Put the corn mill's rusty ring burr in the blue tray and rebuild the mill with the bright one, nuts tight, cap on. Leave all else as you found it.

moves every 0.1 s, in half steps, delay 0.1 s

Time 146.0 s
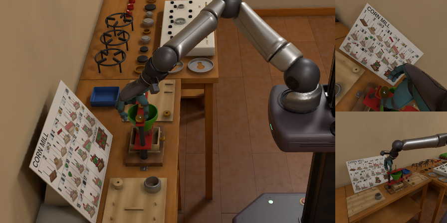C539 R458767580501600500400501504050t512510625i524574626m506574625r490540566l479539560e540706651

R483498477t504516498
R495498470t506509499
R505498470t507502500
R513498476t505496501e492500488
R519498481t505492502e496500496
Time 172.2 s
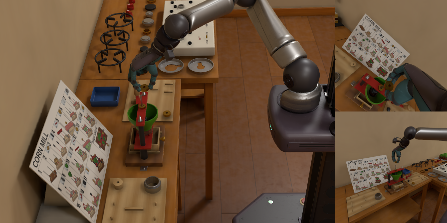C539 R470748599500600500400500493021t515528624i524565626m507565625r490541557l478542551e564705667

R541504649500480500500e598570571
R541506649500480500500r500501499e594574561
R541512649500480500500e592576553
R541526645500480500500e582578543
R539546637502480500500e575584537
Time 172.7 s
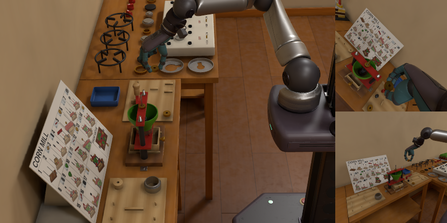C539 R477749625500600500402500481021t515528624i524565626m507564625r490542556l478542551e579716677

R534576617502484500500e563586530
R527602595502486500500t502516496i499491497m499494498r500501500e553590524
R520626565t502513497i499492498m499495499e543590519
R513640540500494500500e532586513
R509648518e526584509
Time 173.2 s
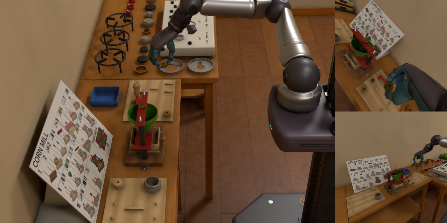C539 R483766649500600500404500471022t515528624i524565626m506565625r490543556l478542551e592736684

R504652506t502514496i498491497e516578505
R502652498
R502648498t502516496i498490497m500494498e506574498
R502632496t502518495m500493497e508566498
R502612496i499489497e506562496
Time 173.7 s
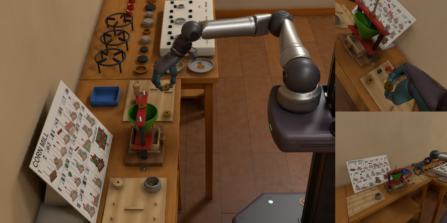C539 R484795650500600500405500470022t515528624i524565626m506564626r490543556l478542551e594751684

R502588496e504548496
R502564498
R502538498t501516496i498490497m500495498
Rt501513497i498492498m500496499
R502506498
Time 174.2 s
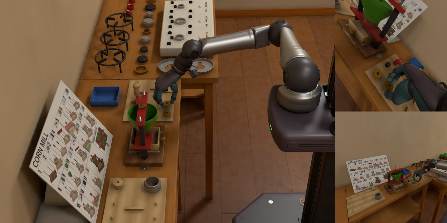C539 R484811650500600500405500470021t515528625i524565626m506564625r490543556l478542551e595757684

hold
Rm500495498
hold
hold
hold
